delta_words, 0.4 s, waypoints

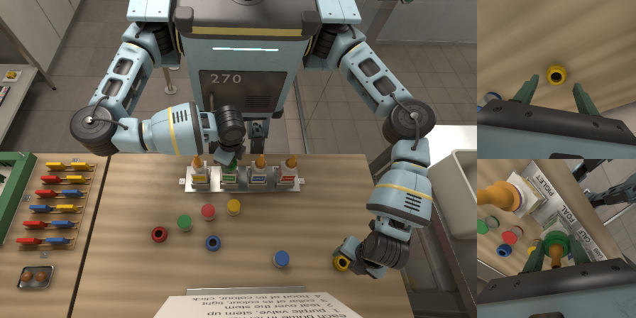R 2 719 379, 0 100 -1, 45 0 89, 46. L 363 802 96, 0 100 0, 78 0 -63, 68. Base. Camera 863, 4 88 48, 100 -4 0

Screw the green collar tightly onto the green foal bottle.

R left 1 away 1 cw 1 open 15 L up 1 away 1 tipaway 0 B500500500
